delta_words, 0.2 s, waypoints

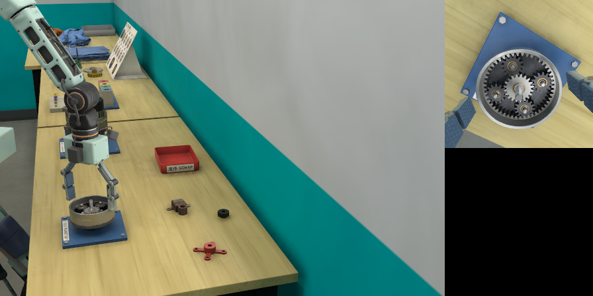R -336 625 1274, 0 100 -1, 88 -1 -47, 126. Base. Camera 1486, 0 35 94, 100 -1 0

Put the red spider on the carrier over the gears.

R up 16
